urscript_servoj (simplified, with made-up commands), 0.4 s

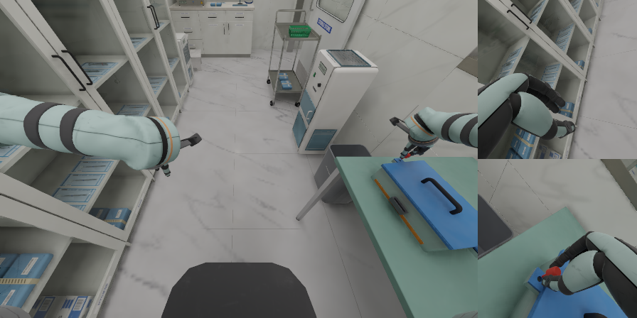R joints 89 75 -118 60 -119 66 -97, 530 -638 113, 1 -3 -100, 10 -99 3, 3, tips 13 28 105, 13 51 106, 5 37 59. L joints 95 65 -79 139 129 -142 -163, 386 204 227, 0 0 -100, -64 -76 0, 24, tips 12 -21 105, 18 -57 105, 4 -57 105. Torso joints 241. Base. Head 0 44. Camera 141 -1 580, 62 0 -78, 0 -100 0
right: servoj([1.5507, 1.3124, -2.0666, 1.0529, -2.0817, 1.1555, -1.7012])
right: rq_move(244)
right: set_thumb([0.013, 0.028, 0.105])
right: set_index([0.013, 0.051, 0.106])
right: set_middle([0.005, 0.037, 0.059])
left: servoj([1.6628, 1.1397, -1.3751, 2.4286, 2.2506, -2.4808, -2.8470])
left: rq_move(181)
left: set_thumb([0.012, -0.021, 0.105])
left: set_index([0.018, -0.057, 0.105])
left: set_middle([0.004, -0.057, 0.105])
set_torso([0.241])
set_base([0.000, 0.000, 0.0000])
set_head([0.0014, 0.7688])

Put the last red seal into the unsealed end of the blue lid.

right: servoj([1.5541, 1.2751, -2.0896, 1.0241, -2.0977, 1.1952, -1.7217])
right: rq_move(255)
right: set_thumb([0.013, 0.033, 0.104])
right: set_index([0.014, 0.046, 0.105])
right: set_middle([0.005, 0.037, 0.060])
left: servoj([1.6613, 1.1401, -1.3741, 2.4280, 2.2496, -2.4807, -2.8485])
left: rq_move(182)
set_base([0.000, 0.000, 0.0002])
